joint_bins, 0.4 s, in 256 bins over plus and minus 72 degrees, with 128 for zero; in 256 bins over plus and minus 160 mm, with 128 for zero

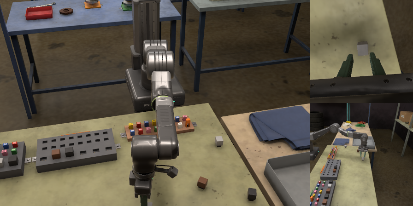R joints 11 74 17 0 88 -83, 794 -210 67, -1 0 -100, 95 -32 -1, 36. Torso joints 509. Base. Camera 1478 -339 971, -78 18 -60, 23 97 0

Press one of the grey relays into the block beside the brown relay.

127 130 125 128 129 129 84 128 128 128 128
